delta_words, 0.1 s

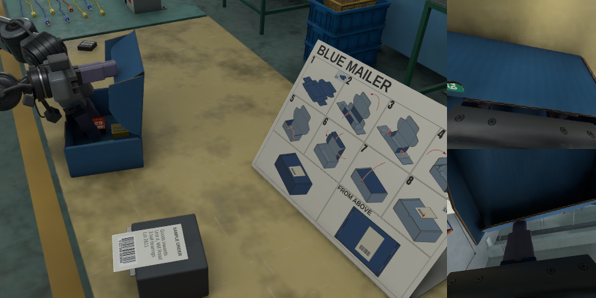R -228 430 840, 90 -1 43, -43 0 90, 0. L -314 620 921, 34 94 8, -23 0 97, 67. Base. Camera 1489, 0 60 80, 100 0 0

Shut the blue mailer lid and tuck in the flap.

R right 1 down 5 tipaway 0 L left 2 down 10 away 1 tipaway 0 close 1 B500500500
